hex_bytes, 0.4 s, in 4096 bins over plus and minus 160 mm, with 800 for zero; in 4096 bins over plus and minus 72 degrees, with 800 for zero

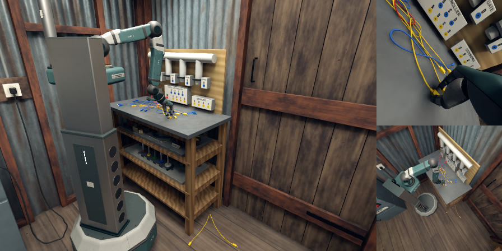R -130 459 1392, 14 98 -12, 70 -2 72, 1, tips 15 36 124, 16 61 126, 7 44 69. Base. Camera 1325, 0 35 93, 100 -1 0

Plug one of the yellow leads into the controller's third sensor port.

8308058096DC58F590FEF800800800800800800800800800800800800
